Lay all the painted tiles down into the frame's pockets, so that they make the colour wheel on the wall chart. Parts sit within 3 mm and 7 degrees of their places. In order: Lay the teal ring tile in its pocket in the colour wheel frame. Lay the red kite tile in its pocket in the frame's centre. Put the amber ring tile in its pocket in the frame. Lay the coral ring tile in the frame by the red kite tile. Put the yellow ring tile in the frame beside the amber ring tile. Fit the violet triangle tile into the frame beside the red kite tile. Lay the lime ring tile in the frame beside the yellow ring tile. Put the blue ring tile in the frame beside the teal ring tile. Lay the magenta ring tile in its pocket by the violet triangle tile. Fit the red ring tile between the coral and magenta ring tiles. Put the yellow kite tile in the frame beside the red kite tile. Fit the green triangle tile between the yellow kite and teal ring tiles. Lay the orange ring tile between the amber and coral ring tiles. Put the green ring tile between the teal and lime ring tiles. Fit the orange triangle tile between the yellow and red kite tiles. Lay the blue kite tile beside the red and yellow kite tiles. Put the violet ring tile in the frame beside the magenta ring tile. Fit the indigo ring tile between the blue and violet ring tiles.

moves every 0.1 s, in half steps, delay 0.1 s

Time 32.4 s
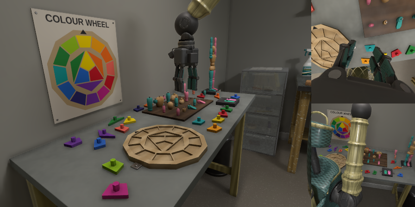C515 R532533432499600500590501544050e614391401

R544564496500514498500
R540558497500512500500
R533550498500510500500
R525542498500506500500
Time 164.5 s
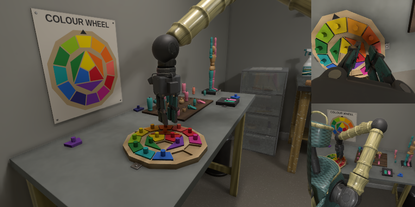C515 R511551403501600499589500545032e600429448

R563500571500486500500e574502551
R570500576500484500500e582504553
R574500579500484498500e587508550
R572500579500484498500e590510546
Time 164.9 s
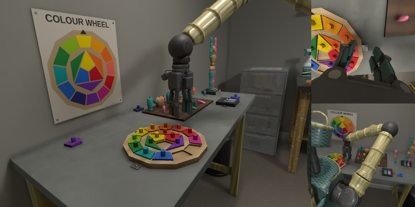C515 R526551419500600499583500555050e617429458

R570500578500482500500e593512543
R571498581502482500500e594512539
R574498579502484499500e594516537
R574500579500484498500e595518533
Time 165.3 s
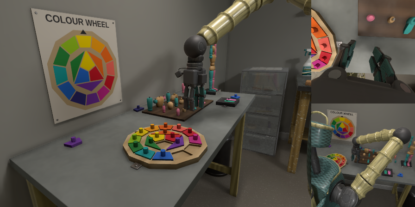C515 R542551437500600500575500566050e638432468

R572502579500484498500e594520527
R570498578500484498500e593522522
R569498580500484500500e594524518
R569498580502484500500e593524514
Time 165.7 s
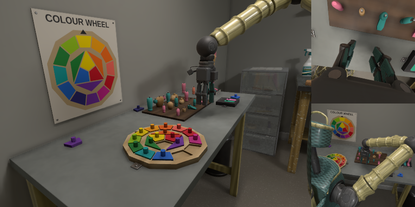C515 R558551454500600499566500575050e660437475

R572500579502484499500e592526512
R570500578502482499500e589528507
R570500578500484500500e588530502
R571500581500484500500e584530500
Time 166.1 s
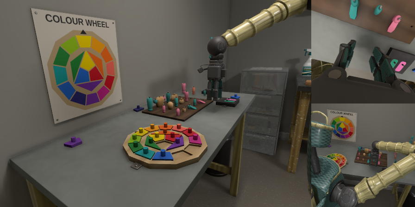C515 R576551474500600499555501584050e686445478

R571500581502484499500e581532499
R570498578502484499500e575532495
R570498578500484498500e572530492
R571498581500482498500e568532492
